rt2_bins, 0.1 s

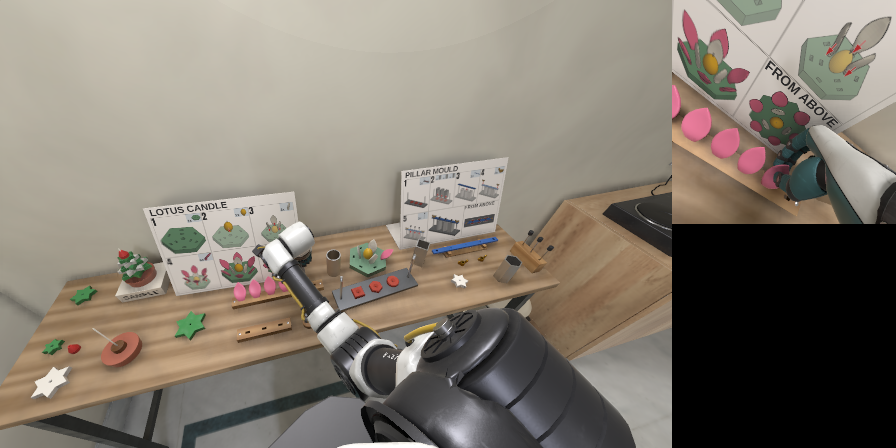R 504 -291 56, -22 12 -97, 86 -45 -25, 2, tips 15 39 124, 24 55 125, 7 55 125, -10 40 63, -21 39 57. Base. Head -42 42. Camera 54 -59 728, 55 -49 -67, -66 -75 0

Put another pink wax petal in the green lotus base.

0 128 128 128 128 128 128 255 128 128 128 128 128 128 128 127 128 128 128 128 128 128 128 128 128 128 128 128
